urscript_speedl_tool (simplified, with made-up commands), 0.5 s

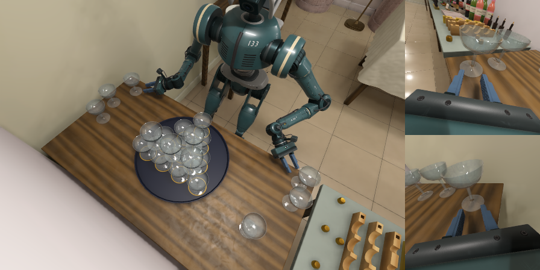R -305 897 860, -92 37 11, 12 1 99, 37. L 466 897 360, 41 37 -84, -90 0 -44, 38. Base. Camera 937, 3 86 51, 100 -3 0

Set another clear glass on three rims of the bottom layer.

right: speedl(in_tool([0.015, -0.001, 0.053, 0.00, 0.00, 0.00]), a=5)
right: rq_move(168)
left: speedl(in_tool([0.001, 0.001, 0.000, 0.00, 0.00, 0.00]), a=5)
left: rq_move(167)
set_base([0.000, 0.000, 0.000])
